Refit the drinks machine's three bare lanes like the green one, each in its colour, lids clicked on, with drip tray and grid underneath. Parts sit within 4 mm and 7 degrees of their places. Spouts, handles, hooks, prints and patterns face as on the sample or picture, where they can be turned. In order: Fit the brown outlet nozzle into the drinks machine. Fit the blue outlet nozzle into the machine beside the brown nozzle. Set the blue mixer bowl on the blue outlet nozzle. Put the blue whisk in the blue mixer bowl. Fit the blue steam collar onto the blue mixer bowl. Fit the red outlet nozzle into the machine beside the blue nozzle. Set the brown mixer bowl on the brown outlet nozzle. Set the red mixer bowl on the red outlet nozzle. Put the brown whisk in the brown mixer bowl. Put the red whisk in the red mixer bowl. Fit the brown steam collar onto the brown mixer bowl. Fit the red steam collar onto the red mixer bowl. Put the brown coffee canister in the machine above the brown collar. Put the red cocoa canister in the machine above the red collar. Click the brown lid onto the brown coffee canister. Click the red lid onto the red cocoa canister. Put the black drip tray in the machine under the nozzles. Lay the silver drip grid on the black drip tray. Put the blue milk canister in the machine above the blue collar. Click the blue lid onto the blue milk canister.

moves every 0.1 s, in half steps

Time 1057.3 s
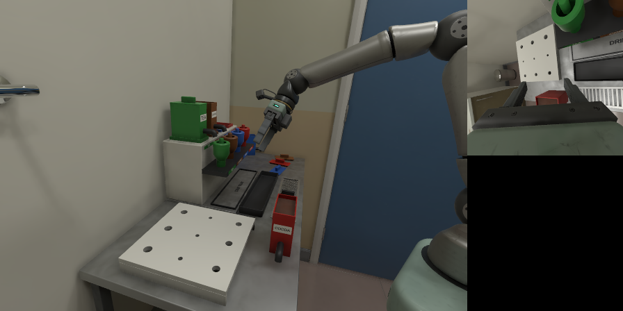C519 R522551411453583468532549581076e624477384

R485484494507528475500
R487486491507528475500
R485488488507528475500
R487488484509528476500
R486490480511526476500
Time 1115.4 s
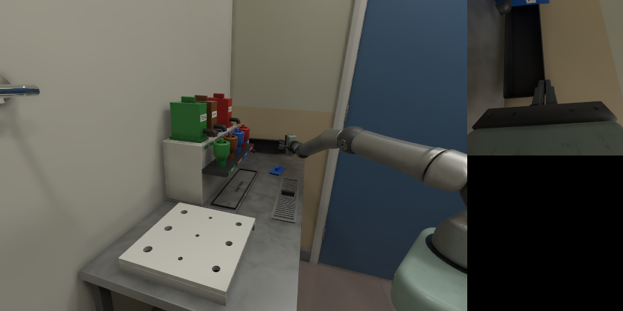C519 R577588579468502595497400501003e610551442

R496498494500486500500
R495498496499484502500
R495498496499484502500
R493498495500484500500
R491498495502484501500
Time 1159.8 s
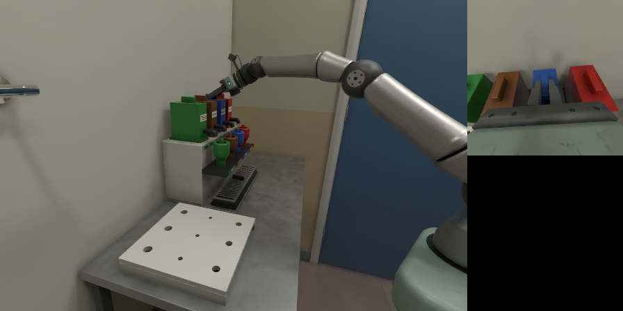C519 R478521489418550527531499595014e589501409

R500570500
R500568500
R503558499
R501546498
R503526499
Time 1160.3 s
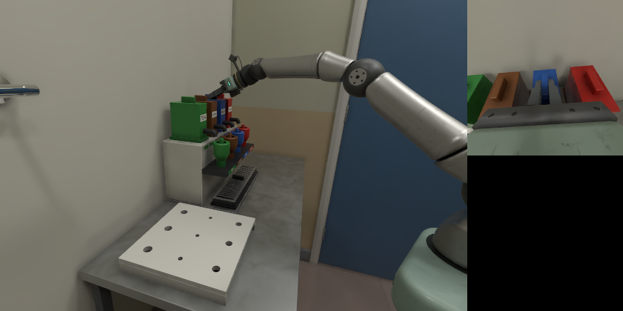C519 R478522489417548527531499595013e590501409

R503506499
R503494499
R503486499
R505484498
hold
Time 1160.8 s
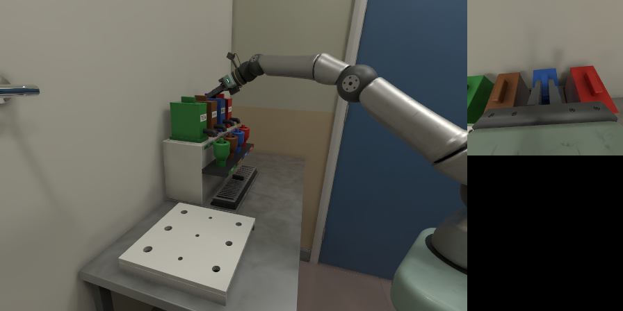C519 R478520489419553526531500595014e587504410

hold
hold
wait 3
R503498497
R503502497
R505506498
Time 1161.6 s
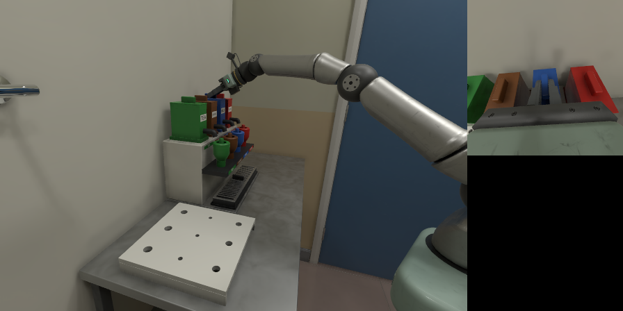C519 R478521489419553526531500595013e587504410

R504506500
hold
R503500499498500499514
hold
hold
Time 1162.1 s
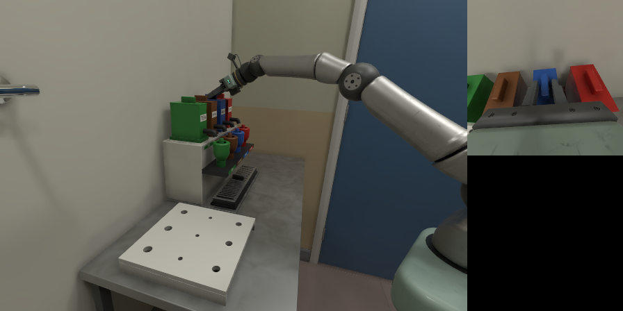C519 R478521489419553525531501595027e588503410

R501502498501500498500
hold
R500500500
hold
hold
hold
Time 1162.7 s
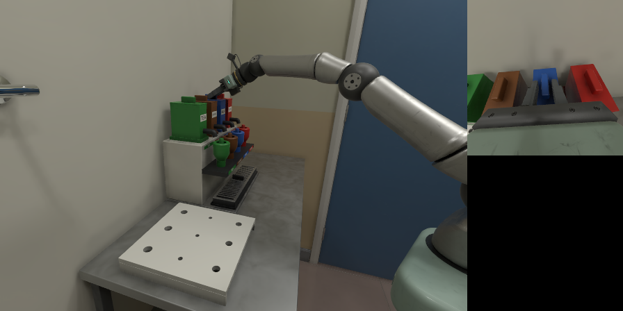C519 R478521489419553526531500595027e588503409

R508488497
R519476495
R537458488
R553452484500500500540
R578464476500500500540
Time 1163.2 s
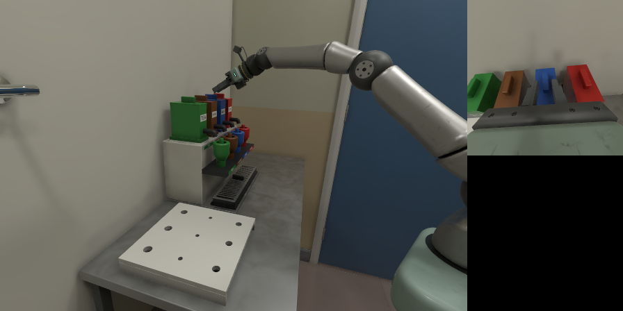C519 R486514487419553526531500595038e594494406

R592486471498500499540e577416450
R598496469500500500512
R588500472
R564502480499500497500
R537504487
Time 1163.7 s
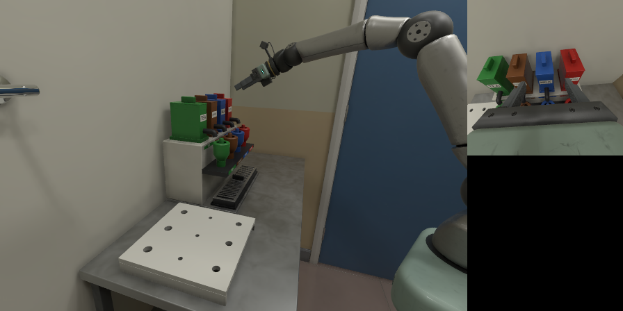C519 R509511479419553526531500595080e613476394

R517502494
hold
hold
hold
hold
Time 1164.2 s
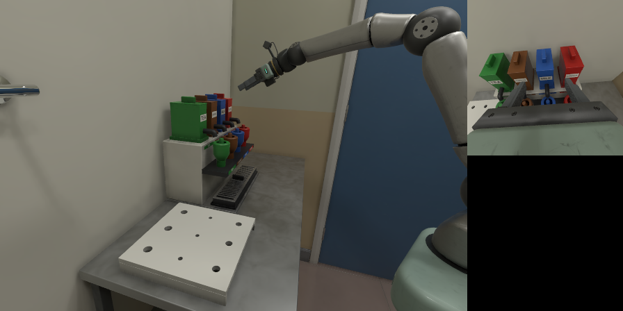C519 R511512479419553526531501595080e615475393

hold
hold
hold
hold
hold
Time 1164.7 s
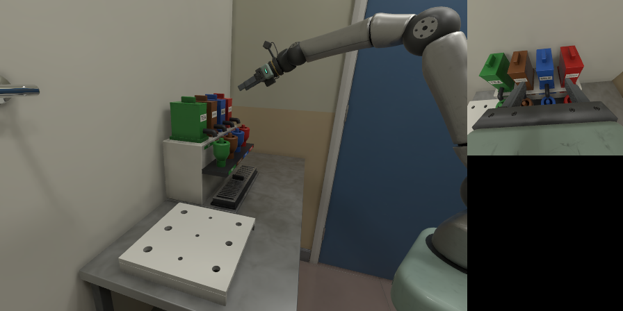C519 R511512479419553526531501595080e615475393

done
